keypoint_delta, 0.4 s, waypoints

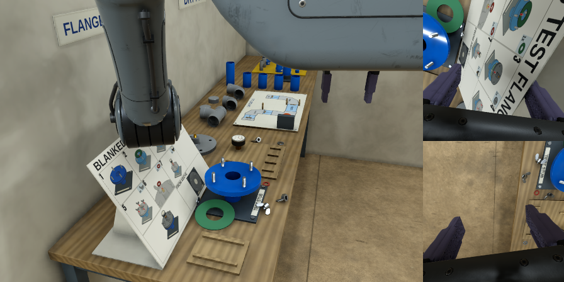R 330 306 824, 0 100 0, -99 0 11, 94. L -161 385 856, -1 100 0, -99 -1 11, 94. Base. Camera 636, -1 45 89, 100 3 0

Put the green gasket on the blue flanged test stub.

R501500499 L500502499502500498502499500 B506487516
